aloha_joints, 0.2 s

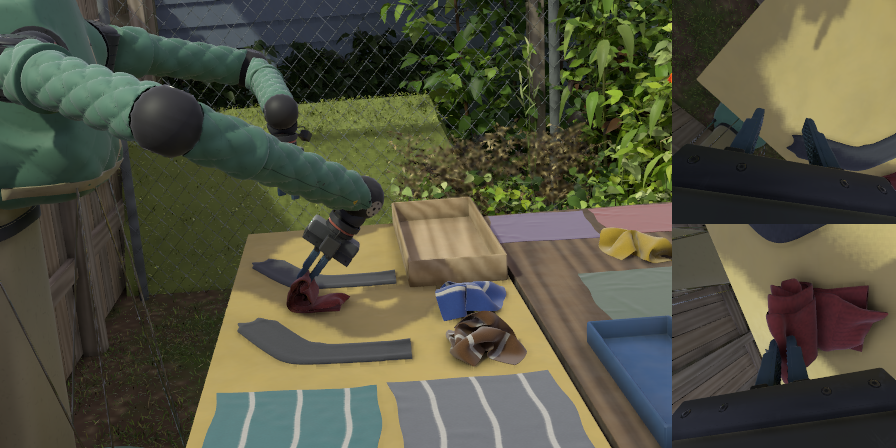R joints 82 48 -111 97 110 -89 -44, 633 -286 70, -62 1 -78, 78 -2 -62, 9. L joints 71 52 -92 129 70 -85 118, 560 169 142, 0 1 -100, 64 -77 -1, 50. Torso joints 787. Base. Camera 820 -2072 679, -6 96 -27, 100 4 -8
[1.243, 0.905, -1.608, 2.244, 1.221, -1.476, 2.059, 0.46, 1.427, 0.830, -1.944, 1.690, 1.920, -1.550, -0.763, 0.08, 0.787, 0.000, 0.000, 0.000]

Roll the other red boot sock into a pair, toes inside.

[1.242, 0.905, -1.608, 2.244, 1.221, -1.476, 2.059, 0.46, 1.399, 0.757, -1.949, 1.571, 1.975, -1.662, -0.864, 0.01, 0.787, 0.000, 0.000, 0.000]
